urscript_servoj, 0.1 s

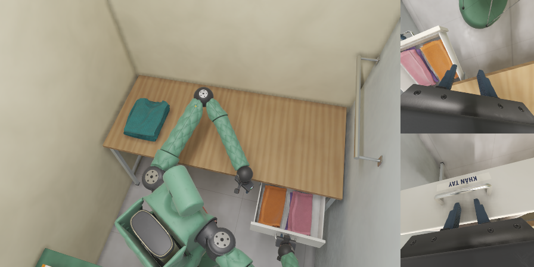R joints 78 95 -124 136 24 -27 44, 450 -419 761, 53 30 -79, -50 87 0, 32. L joints 106 18 -106 133 94 -72 110, 439 -82 991, 0 0 -100, 3 100 0, 48. Torso joints 669. Base. Camera -104 -502 2698, 31 44 -84, 72 -69 -10
servoj([1.3581, 1.6617, -2.1595, 2.3787, 0.4153, -0.4657, 0.7689]) # right
rq_move(182) # right
servoj([1.8477, 0.3207, -1.8442, 2.3253, 1.6320, -1.2544, 1.9277]) # left
rq_move(144) # left
set_torso([0.669])
set_base([0.000, 0.000, 0.0000])

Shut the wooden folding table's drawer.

servoj([1.3670, 1.5994, -2.1433, 2.3610, 0.4090, -0.4911, 0.8192]) # right
servoj([1.8486, 0.3222, -1.8433, 2.3267, 1.6329, -1.2548, 1.9273]) # left
